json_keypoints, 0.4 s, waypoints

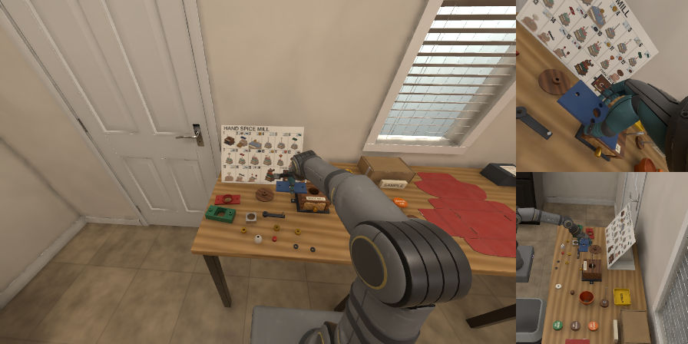R 537 63 156, 0 0 -100, 100 -4 0, 50, tips 13 8 105, 20 71 105, 5 70 105. Base. Camera 25 164 630, 78 5 -63, 6 -100 0
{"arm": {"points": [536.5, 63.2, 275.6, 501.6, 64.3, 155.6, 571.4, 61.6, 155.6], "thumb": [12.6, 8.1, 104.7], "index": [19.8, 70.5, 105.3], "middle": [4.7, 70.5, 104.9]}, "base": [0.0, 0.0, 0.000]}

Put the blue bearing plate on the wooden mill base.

{"arm": {"points": [592.1, -47.2, 288.5, 565.2, -47.0, 168.3, 620.3, -47.8, 168.6], "thumb": [14.7, 41.6, 96.6], "index": [18.8, 54.2, 103.3], "middle": [4.4, 52.6, 100.8]}, "base": [0.1, 0.0, 0.000]}
